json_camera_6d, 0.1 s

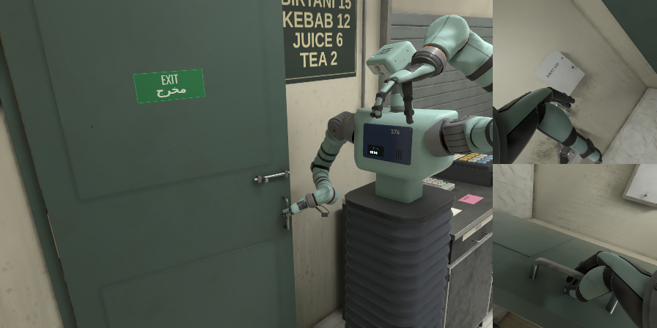R 167 217 1421, -57 36 74, -74 15 -65, 3, tips 13 32 104, 18 48 105, 4 47 105. L 301 -98 668, -14 98 12, 90 8 43, 81, tips 13 10 103, 18 -89 104, 3 -89 105. Camera 1621, -8 -96 -27
{"right": {"position": [0.167, 0.217, 1.421], "rotation": [0.342, 0.922, -0.180, -0.744, 0.149, -0.651], "gripper": 0.003, "thumb": [0.013, 0.032, 0.104], "index": [0.018, 0.048, 0.105], "middle": [0.004, 0.047, 0.105]}, "left": {"position": [0.301, -0.098, 0.668], "rotation": [-0.409, -0.165, 0.898, 0.902, 0.080, 0.425], "gripper": 0.081, "thumb": [0.013, 0.010, 0.103], "index": [0.018, -0.089, 0.104], "middle": [0.003, -0.089, 0.105]}}

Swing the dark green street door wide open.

{"right": {"position": [0.168, 0.218, 1.417], "rotation": [0.331, 0.924, -0.190, -0.750, 0.136, -0.647], "gripper": 0.013, "thumb": [0.013, 0.024, 0.105], "index": [0.018, 0.054, 0.105], "middle": [0.004, 0.054, 0.105]}, "left": {"position": [0.301, -0.098, 0.668], "rotation": [-0.409, -0.165, 0.898, 0.902, 0.080, 0.425], "gripper": 0.081, "thumb": [0.013, 0.010, 0.103], "index": [0.018, -0.089, 0.104], "middle": [0.003, -0.089, 0.105]}}
